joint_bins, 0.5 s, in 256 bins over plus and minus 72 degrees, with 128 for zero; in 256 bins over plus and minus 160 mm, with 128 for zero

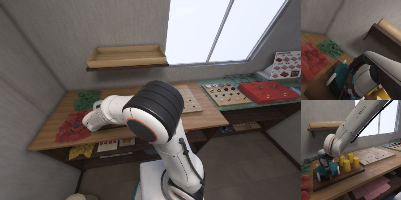R joints -54 18 117 97 -42 -47, 543 434 972, 34 6 -94, 93 15 34, 41, tips 20 37 176, 34 100 178, 9 100 178, -14 57 94, -31 56 84. Torso joints 521. Base. Head -8 45. Camera 22 147 1590, 70 -10 -70, -14 -99 0

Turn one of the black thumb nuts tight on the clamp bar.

130 127 130 125 130 129 98 129 124 128 128 128 128 128 128 128 128 128 128 128 128 128 128 128 128 128 128 128
